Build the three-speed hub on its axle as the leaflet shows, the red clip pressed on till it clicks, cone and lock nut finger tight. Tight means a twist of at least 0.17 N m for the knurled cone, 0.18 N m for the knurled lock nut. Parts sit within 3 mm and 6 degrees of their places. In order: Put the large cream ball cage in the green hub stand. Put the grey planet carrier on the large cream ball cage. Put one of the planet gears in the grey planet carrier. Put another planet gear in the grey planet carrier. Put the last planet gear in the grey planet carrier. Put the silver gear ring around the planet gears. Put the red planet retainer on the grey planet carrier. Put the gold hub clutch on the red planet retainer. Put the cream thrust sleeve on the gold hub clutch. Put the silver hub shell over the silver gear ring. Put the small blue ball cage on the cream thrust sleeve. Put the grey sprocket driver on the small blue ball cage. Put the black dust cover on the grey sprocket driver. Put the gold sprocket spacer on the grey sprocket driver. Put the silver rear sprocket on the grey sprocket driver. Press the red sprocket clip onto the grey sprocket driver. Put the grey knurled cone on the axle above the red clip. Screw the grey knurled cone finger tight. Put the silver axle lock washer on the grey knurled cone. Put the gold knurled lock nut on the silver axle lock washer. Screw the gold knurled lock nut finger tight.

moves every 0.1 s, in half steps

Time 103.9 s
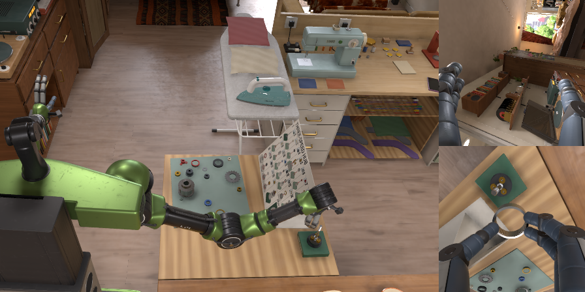C546 R612814464499600500452500412033t500474645i512524647m488524647e527798438 L342758571503468595501595532126t500575645i512426647m488426647e339834468

R578512502500512497500
R555524504500512497500
R532534504
R515542504
R504552502
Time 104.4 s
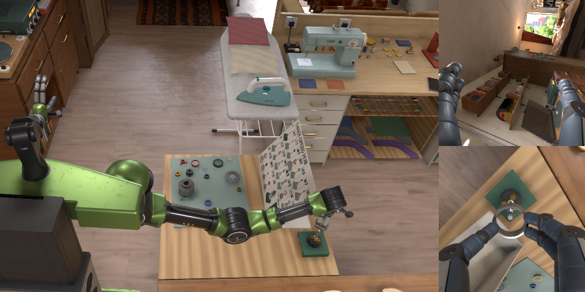C546 R621819465499600500447500415033t500474645i512524647m488524647e531791438 L342758571503468595501595532126t500575645i512426647m488426647e339834468

R500564500
R497578500
R499588498499500498500
R497584500
R496572498
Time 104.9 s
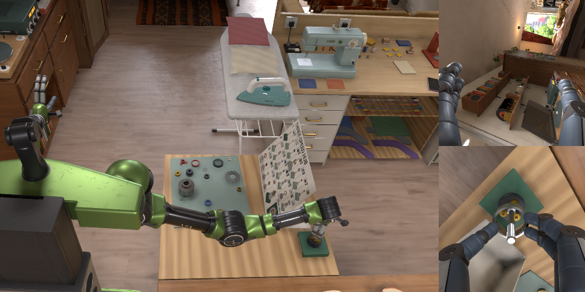C546 R621834465500600500447500415033t500474645i512524647m488524647e529796438 L342758571503468595501595532126t500575645i512426647m488426647e339834468

R496546498
R498524497
hold
hold
hold
hold
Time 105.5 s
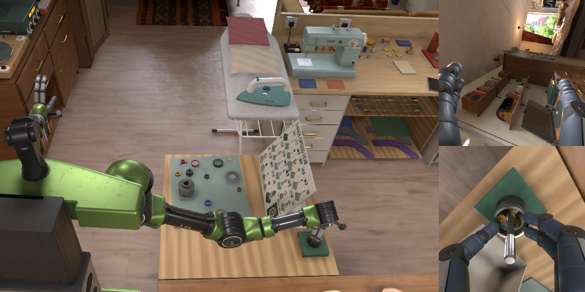C546 R621839465500600500447500415033t500474645i512524647m488524647e528798438 L342758571503468595501595532126t500575645i512426647m488426647e339834468

R499498498502500499500
R499500498
R498502497
R498502497
R498504497
R499504498
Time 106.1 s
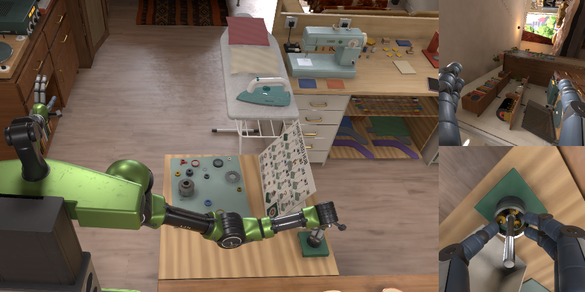C546 R621840465500600500447501415033t500474645i512524647m488524647e527798438 L342758571503468595501595532126t500575645i512426647m488426647e339834468

R499510498
R499514498
R497516500
R497516500
hold
